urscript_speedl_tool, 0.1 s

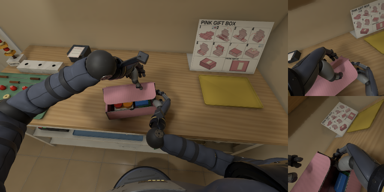R 50 485 367, -45 15 88, 89 9 44, 0, tips 17 41 124, 25 54 124, 8 55 124, -10 43 56, -22 42 51. L -12 383 355, 38 93 2, -7 4 -100, 50, tips 15 -14 125, 24 -79 126, 6 -79 125, -10 -40 66, -21 -39 59. Base. Head -8 54. Camera 602, 0 81 59, 100 0 0

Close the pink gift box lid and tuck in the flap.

speedl(in_tool([0.000, 0.000, 0.000, 0.00, 0.00, 0.00]), a=5) # right
rq_move(255) # right
set_thumb([0.000, 0.000, 0.000]) # right
set_index([0.000, 0.000, 0.000]) # right
set_middle([0.000, 0.000, 0.000]) # right
set_ring([0.000, 0.000, 0.000]) # right
set_little([0.000, 0.000, 0.000]) # right
speedl(in_tool([0.061, 0.015, 0.082, 0.08, -0.10, -0.21]), a=5) # left
rq_move(122) # left
set_thumb([0.000, 0.000, 0.000]) # left
set_index([0.000, 0.000, 0.000]) # left
set_middle([0.000, 0.000, 0.000]) # left
set_ring([0.000, 0.000, 0.000]) # left
set_little([0.000, 0.000, 0.000]) # left
set_base([0.000, 0.000, 0.00])
set_head([0.00, 0.00])
